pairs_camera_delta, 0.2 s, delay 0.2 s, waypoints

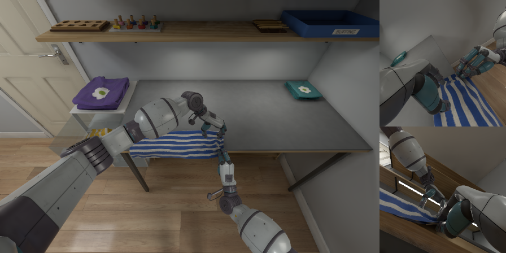R 164 132 793, -5 -71 71, 1 -71 -71, 1, tips 21 32 154, 29 50 150, 9 56 151. L 124 49 823, 0 67 74, -100 -1 1, 50, tips 21 -23 153, 30 -93 155, 6 -93 154. Base. Head 0 49. Camera 1492, 0 -66 -75

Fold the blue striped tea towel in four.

R: position x=+0 y=+2 z=-1 rotation rx=-0.6 ry=+0.3 rz=+0.0 grip=-1 thumb thumb_x=+4 thumb_y=+42 thumb_z=-16 index index_x=-1 index_y=-13 index_z=-7 middle middle_x=-3 middle_y=-7 middle_z=-4 | L: position x=+0 y=-1 z=-1 grip=-1 thumb thumb_x=+0 thumb_y=+0 thumb_z=+0 middle middle_x=+0 middle_y=+1 middle_z=+0 | base forward=+0 left=+0 turn_left=+0.0 | head pan=+0.0 tilt=-0.1
